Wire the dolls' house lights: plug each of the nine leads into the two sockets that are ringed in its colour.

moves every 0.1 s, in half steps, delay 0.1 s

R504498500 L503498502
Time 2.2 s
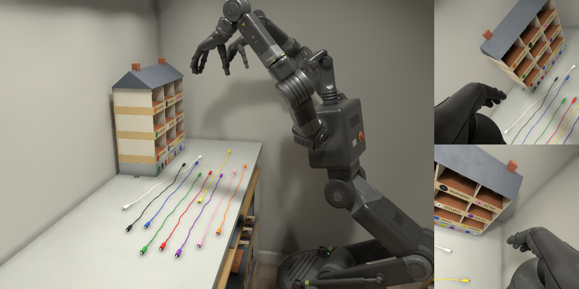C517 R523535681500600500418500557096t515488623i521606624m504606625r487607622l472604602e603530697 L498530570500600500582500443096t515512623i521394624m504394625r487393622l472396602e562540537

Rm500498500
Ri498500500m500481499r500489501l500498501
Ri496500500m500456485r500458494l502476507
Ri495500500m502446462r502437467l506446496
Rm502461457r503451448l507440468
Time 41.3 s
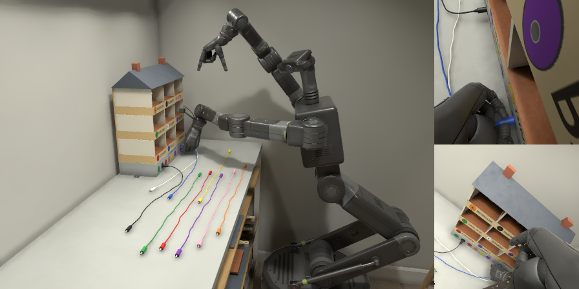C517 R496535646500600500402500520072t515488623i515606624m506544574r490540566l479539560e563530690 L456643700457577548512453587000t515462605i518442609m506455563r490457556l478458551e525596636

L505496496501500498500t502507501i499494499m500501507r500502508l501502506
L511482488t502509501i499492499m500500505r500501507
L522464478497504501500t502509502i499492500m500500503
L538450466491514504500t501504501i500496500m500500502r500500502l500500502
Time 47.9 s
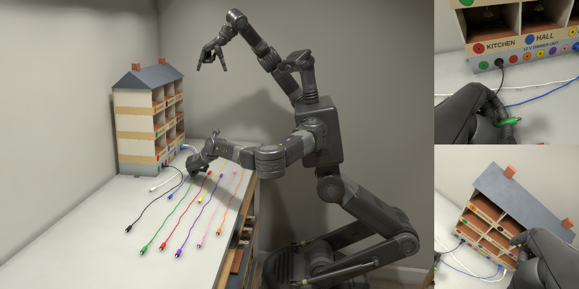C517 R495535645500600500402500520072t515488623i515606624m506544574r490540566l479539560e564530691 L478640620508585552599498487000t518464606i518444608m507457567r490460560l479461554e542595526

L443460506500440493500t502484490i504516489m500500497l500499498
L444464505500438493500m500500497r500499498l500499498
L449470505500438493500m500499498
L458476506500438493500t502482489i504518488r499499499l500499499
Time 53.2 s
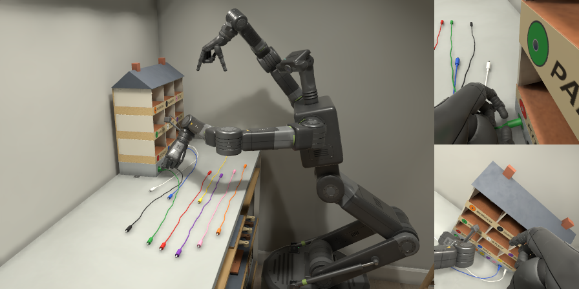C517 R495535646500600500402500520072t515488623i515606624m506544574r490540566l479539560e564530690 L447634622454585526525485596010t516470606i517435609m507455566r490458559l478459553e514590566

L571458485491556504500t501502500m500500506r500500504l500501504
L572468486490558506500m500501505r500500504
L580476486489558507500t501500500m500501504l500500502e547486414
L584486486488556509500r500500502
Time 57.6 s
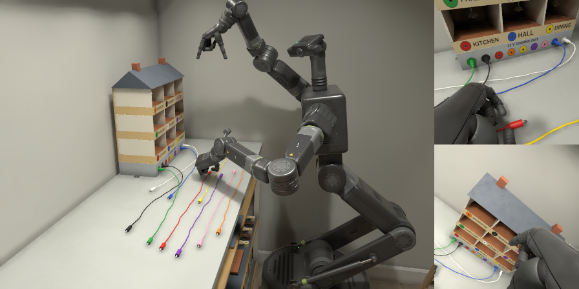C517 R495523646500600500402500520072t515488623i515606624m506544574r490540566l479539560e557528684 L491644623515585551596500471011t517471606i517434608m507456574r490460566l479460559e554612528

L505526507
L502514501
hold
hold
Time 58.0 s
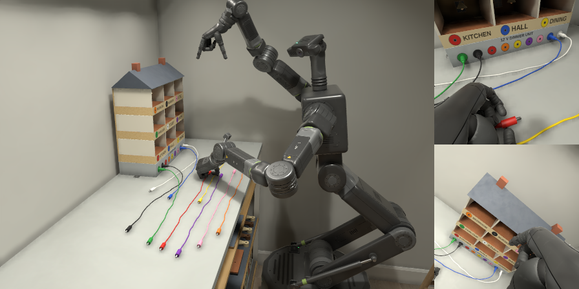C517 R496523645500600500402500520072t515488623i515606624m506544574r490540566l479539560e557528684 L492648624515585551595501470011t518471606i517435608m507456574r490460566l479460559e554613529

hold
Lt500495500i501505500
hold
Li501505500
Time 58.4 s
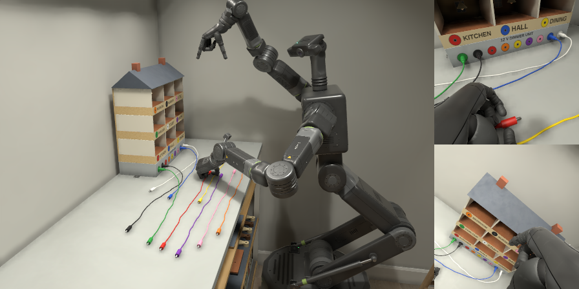C517 R495523646500600500402500520072t515488623i515606624m506544574r490540566l479539560e557528684 L492648624515585551595501470008t518469606i518437608m507456574r490460566l479460559e554613529

Li500505500
Li500505500
Lt499498500i500505500
Lt500497498i501504498
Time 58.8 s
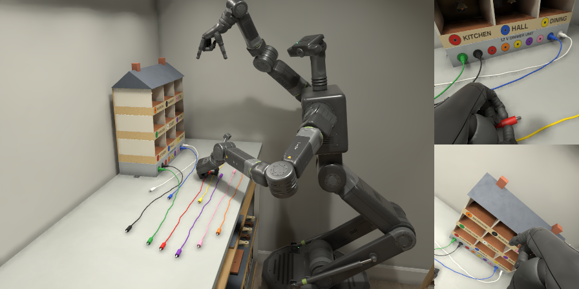C517 R495523646500600500402500520072t515488623i515606624m506544574r490540566l479539560e557528684 L492648625515585551595501470002t518467606i518443608m507456574r490460566l479460559e554614529

Lt501485492i503514491m500500498r500500498l500500498
Lt503476485i505522484m500500497r500500497
L503500502t503474483i505524482m500500497r500500497l501500497
L503490502t503474482m500500497r500500497
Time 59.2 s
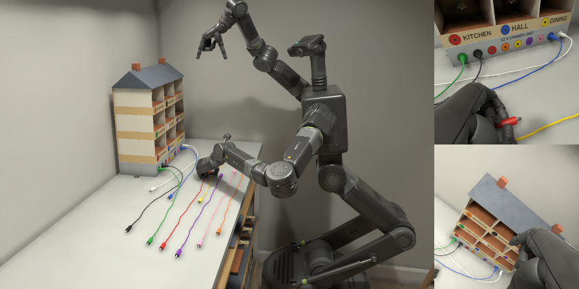C517 R495523645500600500402500520072t515488623i515606624m506544574r490540566l479539560e557528684 L492648624515585551595501470000t518465606i519444607m507456572r490460563l478460557e554614529

L503474502t504473481i506524480m500500497r500500497l501499498
L494450506500494500500t504474482i506524481m500500497r500500497l500500498
L484432512500484500500t503478486i505521485m500500497r500500497l500500498
L466428522499470497500t502482489i504518488m500500497l500500498
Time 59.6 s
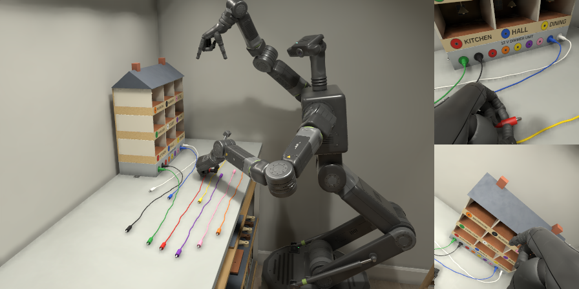C517 R495523645500600500402500520072t515488623i515606624m506544574r490540566l479539560e557528684 L490640625513585551597500474000t518464606i518444608m507456567r490460560l479460554e552612530

L449434533498456496500t501486492i503514491m500500497r500499497l500499498
L434448538498446496500t501487492m500500497l500499498
L432462542499442497500t502485491i503515490m500500497l500499498
L432476542499440497500t502482489i504517488m500499498r500499499e436510590
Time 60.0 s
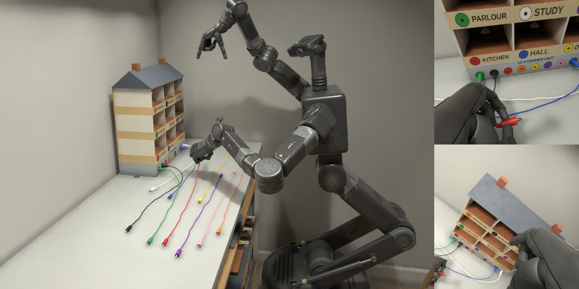C517 R495523646500600500402500520072t515488623i515606624m506544574r490540566l479539560e557528684 L480630631501585552600498503000t518465606i519444608m507456564r490459557l478459552e540615543

L436488539499438497500t502480487i504519486l500499499
L446498534498440499500t503477485i505521484r499498499
L458502529499440497500t504475482i506523481
L471506522499440497500t504473480i506525479
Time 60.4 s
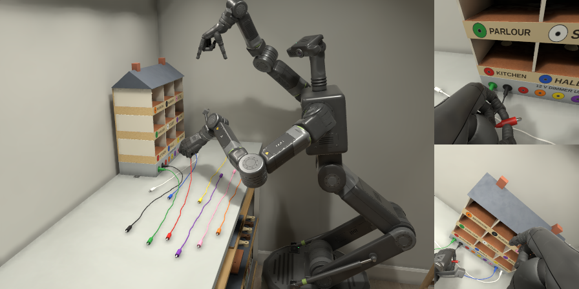C517 R495523646500600500402500520072t515488623i515606624m506544574r490540566l479539560e558528683 L465629638479585548588495547000t518465606i519444608m507455562r490457556l478458551e530617562

L481508517499440497500
L485508514499440497500e479498580
L487508511499440497500t504475481i506524480e482494580
L489508512500440496500t503478485i505521484m500499499r500499499e485492582
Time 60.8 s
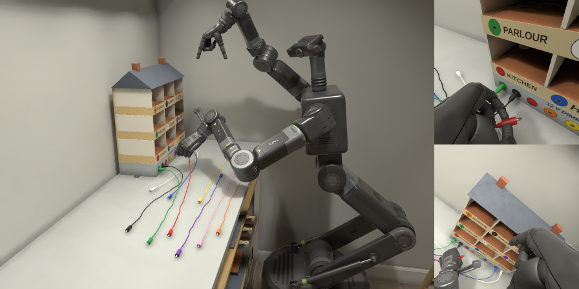C517 R495523645500600500402500520072t515488623i515606624m506544574r490540566l479539560e558528683 L461631641464586536561493579000t518464606i519444609m507455562r490457556l478458551e526617578

L490510510500440496500t502482489i504518488m500499498r500499498l500499499
L484518512499444497500t502487492i503514491
L474532513499450497500m499500500r500499500
L468544512501464498500m500500501r500500501l501501501
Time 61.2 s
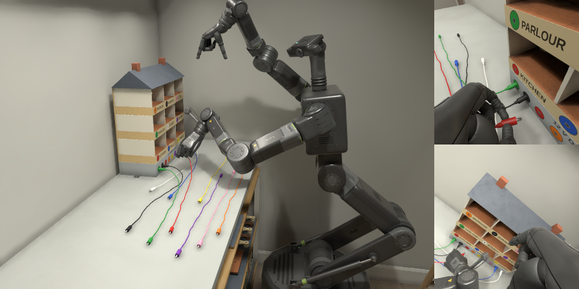C517 R495523646500600500402500520072t515488623i515606624m506544574r490540566l479539560e558528683 L457635642455587520527492596000t518465606i519444608m506454561r490456554l478457550e525616594

L466550511
L475540507500494500500t502484490i503516489m500501501
L489520503t502481488i504518487
L499504502
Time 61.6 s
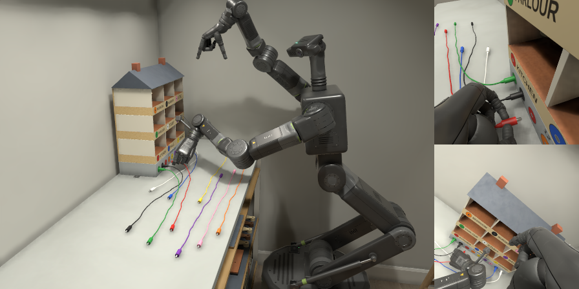C517 R495523646500600500402500520072t515488623i515606624m506544574r490540566l479539560e558528683 L451643643454587516518491598000t518465606i519444608m506455562r490457555l478458550e525616600

Lt502486492i503514491
Lt502487493
Li503513492
L495496501501498503500
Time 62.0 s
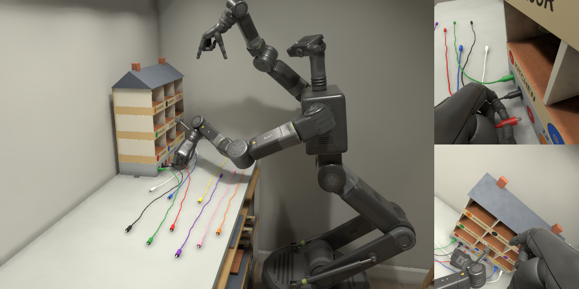C517 R495523646500600500402500520072t515488623i515606624m506544574r490540566l479539560e558528683 L451643643454587517518491598000t518465606i518444608m506455562r490457555l478458550e525616600

L486494504500496504500
L484494504
L486494504
L488496505
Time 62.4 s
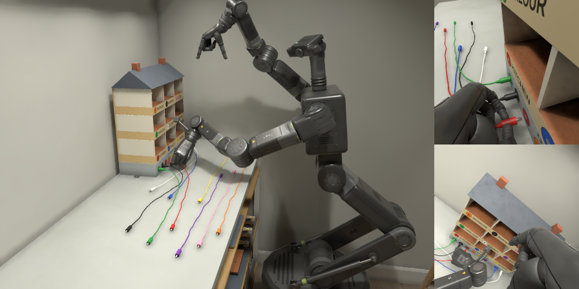C517 R495523646500600500402500520072t515488623i515606624m506544574r490540566l479539560e558528683 L448643644452586516517492598000t518465606i518444608m506455562r490457555l478458550e525614602

L488496505
hold
L497496501501500503500t502485492i503515491
Lt503482489i504517488
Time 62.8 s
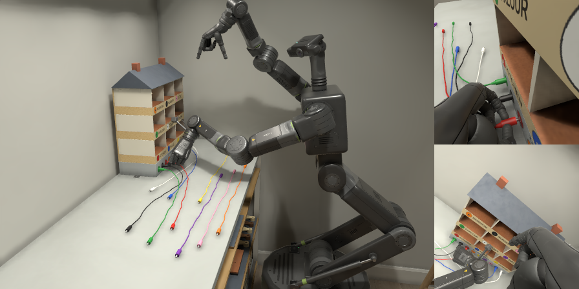C517 R496523646500600500402500520072t515488623i515606624m506544574r490540566l479539560e558528683 L447643644452586516517492598000t517465606i518444608m506455562r490457555l478458550e525613604

Lt503480487i504519486
Lt504477485i505521484
L498496503t504474482i506524480
L495496504499498502500t505473481i507525479
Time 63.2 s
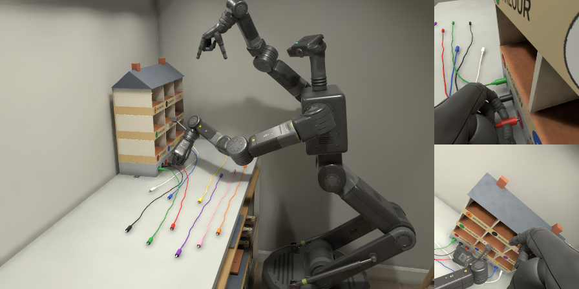C517 R495523646500600500402500520072t515488623i515606624m506544574r490540566l479539560e558528683 L447643644451586516517491598000t517464606i519444608m506455562r490457555l478458550e525613604

L494494506501496503500
L491494508501494503500
L488492509501494503500i507526478
L485492510
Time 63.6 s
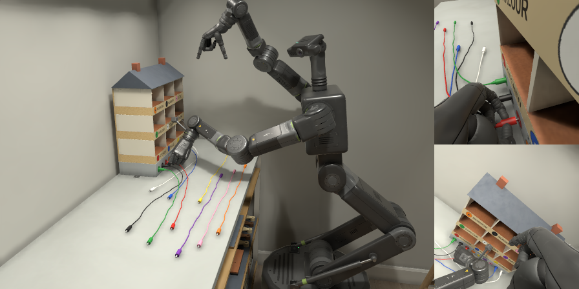C517 R496523645500600500402500520072t515488623i515606624m506544574r490540566l479539560e558528683 L445643645450586514513491599000t517463606i518443609m506455562r490457555l478458550e525612606

L486492508499498502500
L486492508
L486492508
L486494508502500501500
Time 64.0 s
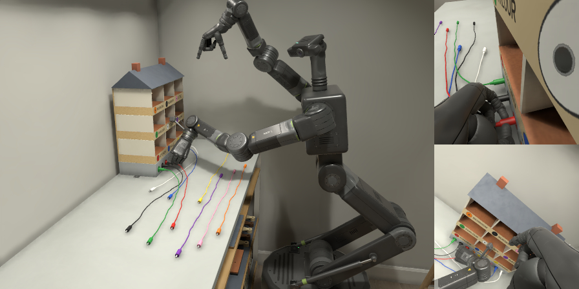C517 R496523645500600500402500520072t515488623i515606624m506544574r490540566l479539560e558528683 L445643645450586513512492599000t515463606i518443609m506455562r490457555l478458550e525610609

hold
hold
hold
L496496502t503486492i503516491
L504496500t501500500i500501500
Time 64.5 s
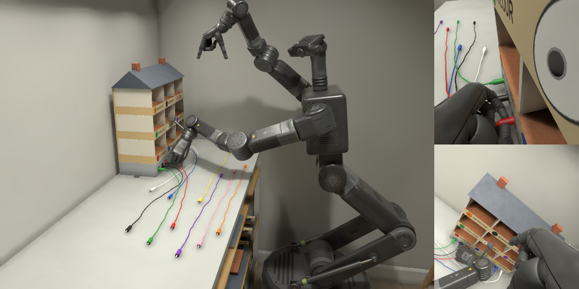C517 R496523645500600500402500520072t515488623i515606624m506544574r490540566l479539560e558528683 L444643645450585513511491599000t515462605i518442609m506455562r490457555l478458550e525611609

Lt500501500i500499500
L506494501498500499500t500502500i499498500
L516478500498502499500t500502500i500499500e494494487
L528458495498506499500t500503500i500498500
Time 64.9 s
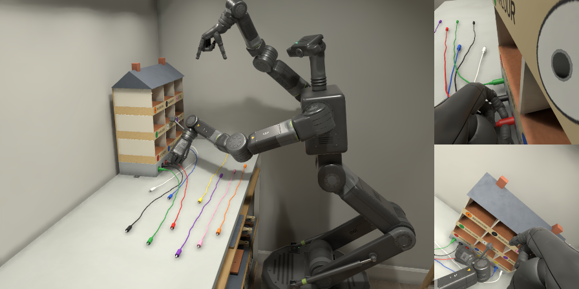C517 R495523646501600500402501520072t515488623i515606624m506544574r490540566l479539560e558528683 L445642645450586513512492599002t515464606i518440610m506455562r490457555l478458550e524611607

L538450490500524500500t501507500i500493498m500501504r500502504l500502503
L546456488499544502500t502506500i500494498m500501506l500501503
L548464484496558502500i499497499m500500506r500502507l501502506
L547468486496562502500t501501501m500500506r500500504l501501503
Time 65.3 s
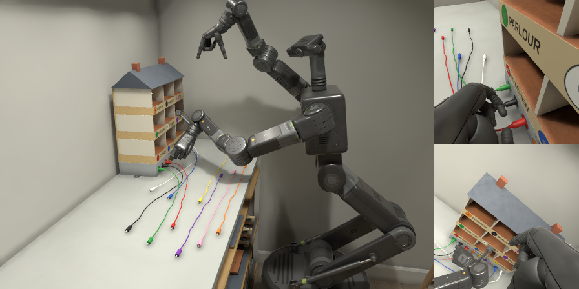C517 R495523646500600500402500520072t515488623i515606624m506544574r490540566l479539560e558528683 L454633643454585524536493593011t516471606i518434608m506456568r490459560l478460554e524615592

L546472488497564501500t501500501i500501500m500500506r500500504l500500502e509508401
L552472486496564500500l500500502
L562474480493564500500r500500502
L572478475493564500500m500500501r500500502
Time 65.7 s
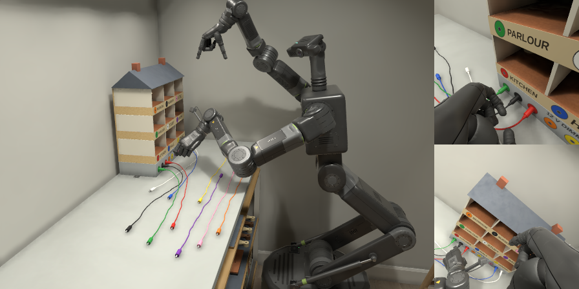C517 R495523645500600500402500520072t515488623i515606624m506544574r490540566l479539560e558528683 L463628641465586538569496573011t517471607i518434608m506456573r490459564l478460557e527616572

L585484468491564499500l500500502e533496394
L598488462489562498500r500501501e539488393
L611492455487562499500e547482391
L618494452485562498500e555476393
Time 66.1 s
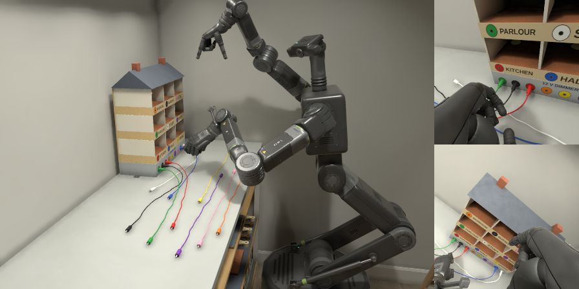C517 R495523645500600500402500520072t515488623i515606624m506544574r490540566l479539560e558528683 L481626634483589543593500537011t517471607i518435608m506456574r490459566l478460559e534615551

L620494452484562500500e561468394
L619498453485560498500e568460398
L613516456485556498500
L599534465488550497500
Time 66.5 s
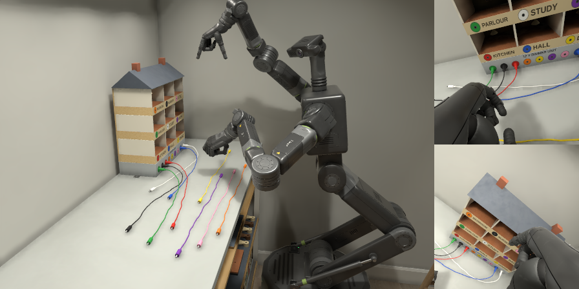C517 R495523645500600500402500520072t515488623i515606624m506544574r490540566l479539560e558528683 L505626624500593536600502496011t517471607i518435608m506456574r490460566l478460559e547608531

L570554478490536497500
L539558492496520500500
L513540501
L505518503500502500500
